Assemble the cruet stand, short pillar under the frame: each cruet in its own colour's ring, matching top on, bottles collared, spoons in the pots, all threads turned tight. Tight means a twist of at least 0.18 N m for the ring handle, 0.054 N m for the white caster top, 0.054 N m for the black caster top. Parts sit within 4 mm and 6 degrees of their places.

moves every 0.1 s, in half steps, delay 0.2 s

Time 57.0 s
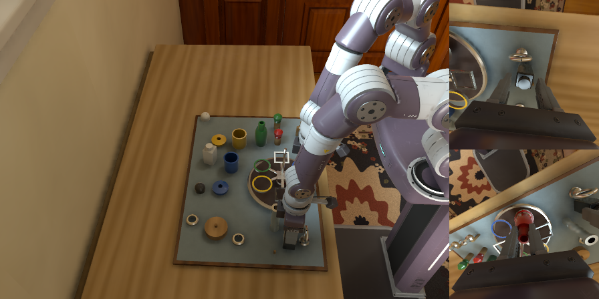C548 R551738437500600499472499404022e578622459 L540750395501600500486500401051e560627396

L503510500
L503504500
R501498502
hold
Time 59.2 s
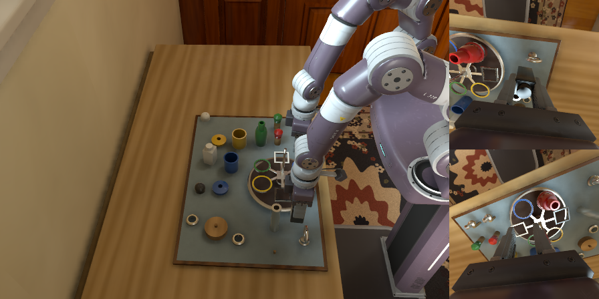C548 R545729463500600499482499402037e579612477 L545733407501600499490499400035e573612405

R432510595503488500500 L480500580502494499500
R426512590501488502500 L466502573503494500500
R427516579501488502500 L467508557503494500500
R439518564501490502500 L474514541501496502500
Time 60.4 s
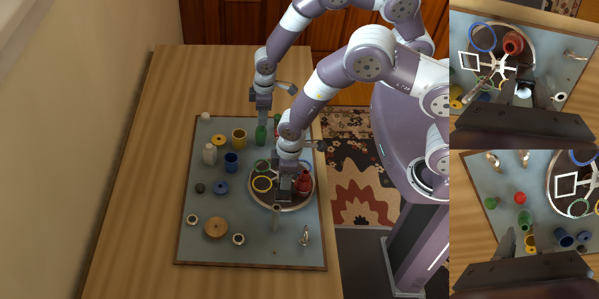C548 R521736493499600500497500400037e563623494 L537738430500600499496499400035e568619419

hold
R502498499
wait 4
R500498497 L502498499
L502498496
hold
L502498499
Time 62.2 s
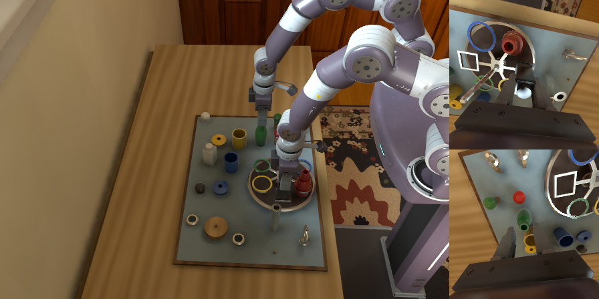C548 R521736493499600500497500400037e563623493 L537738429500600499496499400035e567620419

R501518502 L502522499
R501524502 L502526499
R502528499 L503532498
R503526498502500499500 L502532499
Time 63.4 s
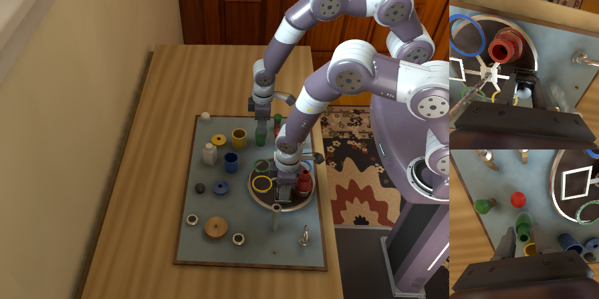C548 R521746493500600501497501400037e559630493 L537751429501600498496498400035e562629421

hold
hold
hold
hold
R502488499 L503484500
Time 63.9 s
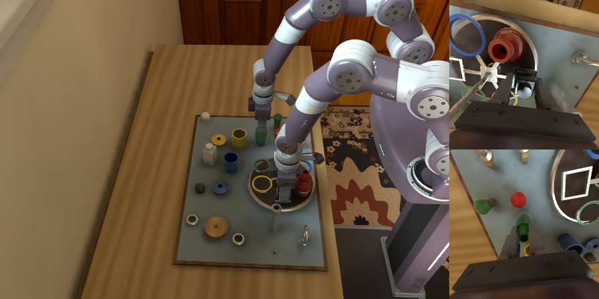C548 R521746493500600500497500400022e559630493 L537750429501600498496498400046e562629421

R502476496 L502468499
R500458484 L502452499
R501444466 L500446497
R501440438 L487454487
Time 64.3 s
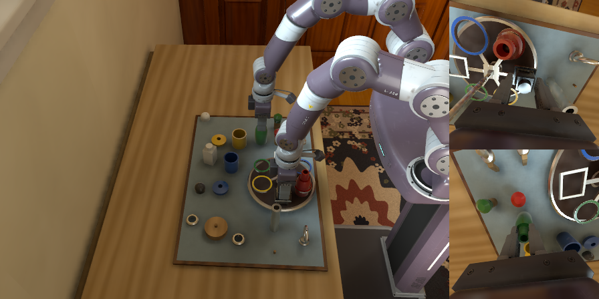C548 R521742491500600501497501400022e561627492 L537745429501600498496498400046e564624420

R500446413 L470464475
R497454397 L442468459
R496464393 L422468444503500500500
R497474403 L417470441
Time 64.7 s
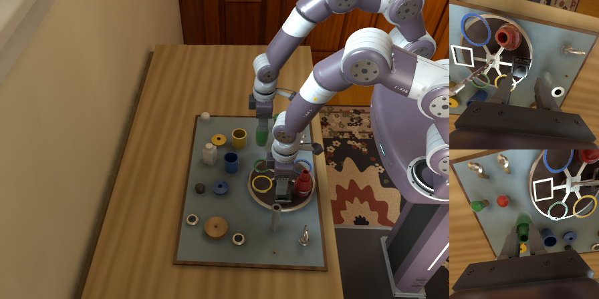C548 R521730475500600501497501400022e566620483 L530736424501600498496499400046e565620415

R500486420 L424472446
R500498446 L445478460
R502506470 L468486477
R501508489 L485494491
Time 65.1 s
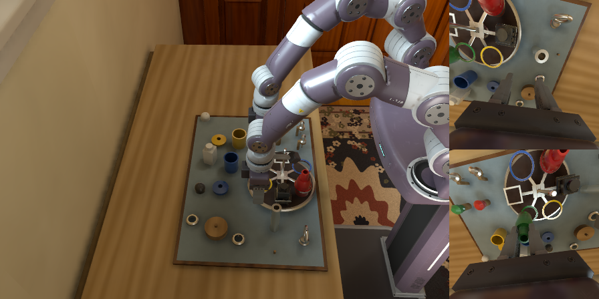C548 R520727458500600501497501400022e567620474 L515731413501600500496500400046e560621407

R502508499
L501498502
hold
hold
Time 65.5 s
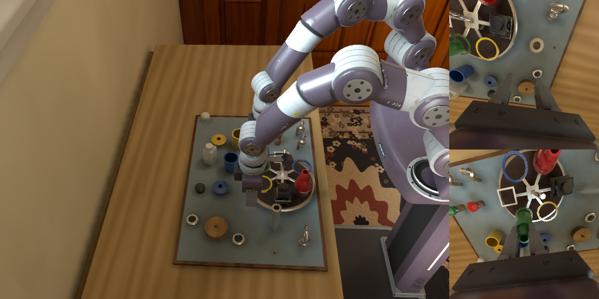C548 R520729456500600500497500400022e566622473 L512730412501600500496500400046e559622407

R503498500
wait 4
R502498503
hold
hold
R503496500
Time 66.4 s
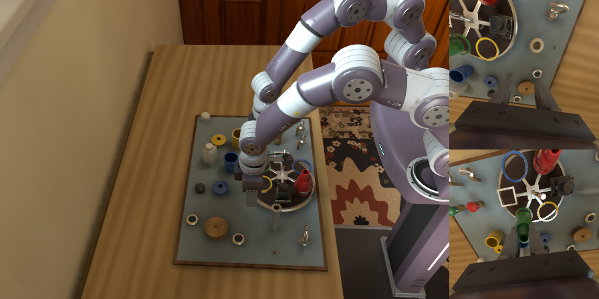C548 R521729457500600500497500400022e566622474 L512730412501600500496500400046e559622407

hold
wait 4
R503508500
R503518500
R503522500
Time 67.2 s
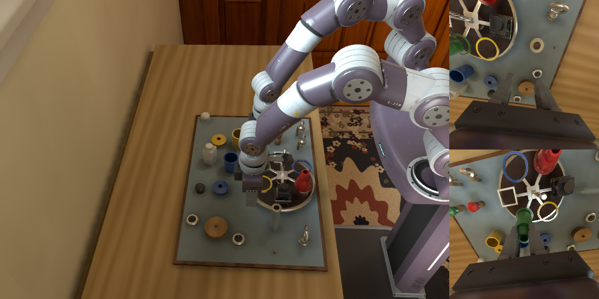C548 R521729457500600500497500400022e566622473 L512730412501600500496500400046e559622407

R503520500
R503524500
R500530500
R501534502
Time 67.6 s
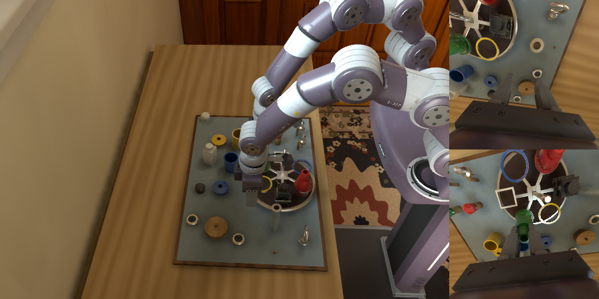C548 R521734456500600501497501400022e564626473 L512730412501600500496500400046e559622407

R503530500
R503518500
R503506500500500500511
hold
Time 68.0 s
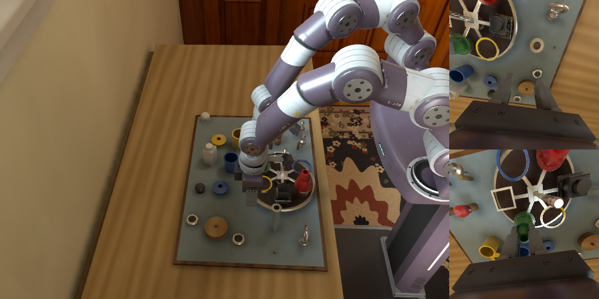C548 R521741456500600501497501400022e562630472 L512730412501600500496500400046e559622407

hold
hold
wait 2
R501490502
R503478500
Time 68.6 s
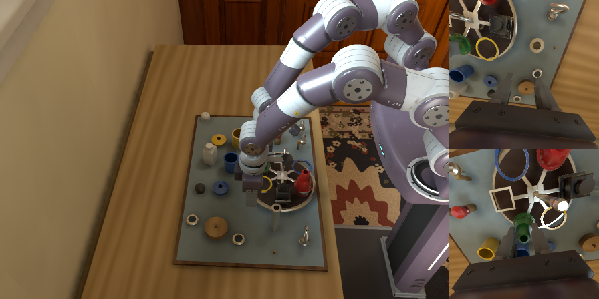C548 R521742456500600501497501400033e562630472 L512730412501600500496500400046e559622407

R503464500
R500456503500498500500 L501498502
R487460510499488506500 L498502514501498502500
R472472522499476511500 L494506531500496503500
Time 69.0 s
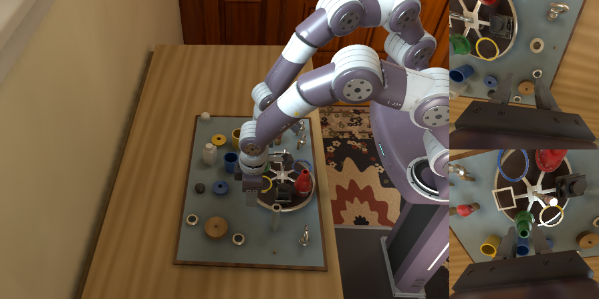C548 R521735457500600500498500400033e564626473 L512730412501600500496500400046e559622407

R450490537498460517500 L485512561499492506500
R433504551496444524532 L477520587499486508519
R435512562491436527500 L470524606500484510500
R445514569490434529500 L469526615502484512500
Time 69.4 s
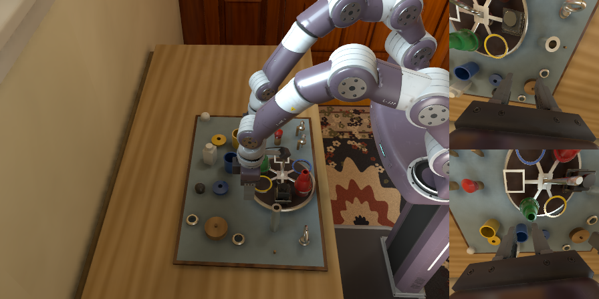C548 R511733463488599497525500403038e563625478 L509733423497600499502499400055e558626414

R465514571487436526500 L470526613502484512500
R483512575486440524500e510536577 L472526606500484513500e494528538
R495520573483444521500 L473526601500484513500
R502534567484448518500 L473532598500486510500
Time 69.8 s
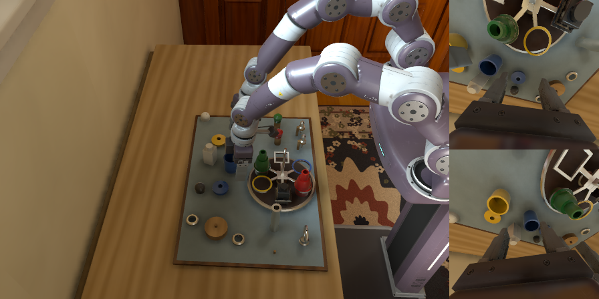C548 R502736478477595478566499425065e562629493 L502739446489599498514499401065e555635427

R503540549487460513500 L477530580499488508500
R503538526492478506500 L486528550501492507500
R501526507 L493518523
R502510499501498502500
